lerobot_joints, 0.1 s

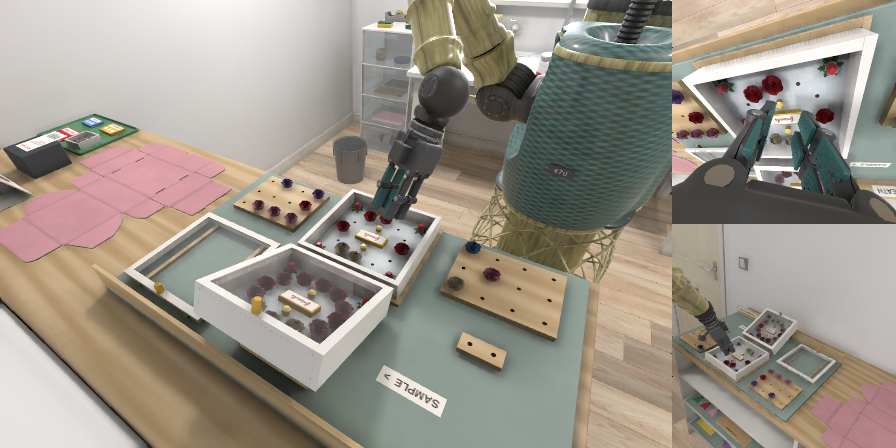R joints 159 27 24 128 -77 -46 89, 640 -215 99, 39 -15 -91, 34 94 0, 32. Torso joints 459. Base. Camera 1130 94 528, -56 -53 -64, -67 74 -4
{"j1.pos": 159.3, "j2.pos": 27.4, "j3.pos": 23.8, "j4.pos": 128.4, "j5.pos": -76.7, "j6.pos": -45.7, "j7.pos": 89.3, "grip.pos": 29, "t1.pos": 458.7, "forward.pos": 0.0, "left.pos": 0.0, "turn_left.pos": 0.0}

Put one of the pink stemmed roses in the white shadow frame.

{"j1.pos": 157.1, "j2.pos": 25.7, "j3.pos": 28.6, "j4.pos": 128.5, "j5.pos": -76.7, "j6.pos": -43.9, "j7.pos": 85.4, "grip.pos": 31, "t1.pos": 457.8, "forward.pos": -0.1, "left.pos": 0.0, "turn_left.pos": 0.0}
